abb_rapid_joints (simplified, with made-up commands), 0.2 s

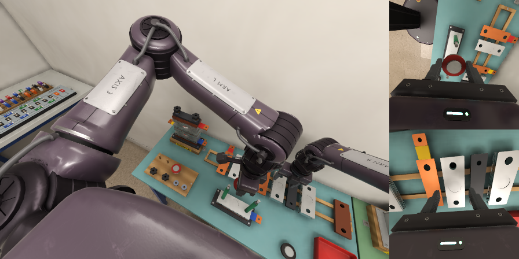R joints 86 26 -126 69 -52 9 -42, 546 -212 87, 0 0 -100, 0 -100 0, 65. L joints 107 9 -108 113 -70 10 113, 351 -18 276, 0 0 -100, 99 17 0, 53. Torso joints 872. Base. Camera 124 35 778, 56 31 -77, 48 -88 0
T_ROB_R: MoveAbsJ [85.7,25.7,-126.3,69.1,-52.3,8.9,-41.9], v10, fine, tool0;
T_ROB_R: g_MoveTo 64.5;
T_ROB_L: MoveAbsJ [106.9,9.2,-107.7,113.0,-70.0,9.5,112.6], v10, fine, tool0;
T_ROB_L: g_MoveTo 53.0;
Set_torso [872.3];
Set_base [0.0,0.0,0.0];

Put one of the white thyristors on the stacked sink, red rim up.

T_ROB_R: MoveAbsJ [85.6,25.5,-126.4,68.9,-52.2,8.9,-41.9], v10, fine, tool0;
T_ROB_L: MoveAbsJ [102.1,4.5,-110.7,108.5,-67.4,5.0,115.1], v300, fine, tool0;
T_ROB_L: g_MoveTo 43.0;
Set_torso [873.5];
Set_base [0.1,0.0,0.0];
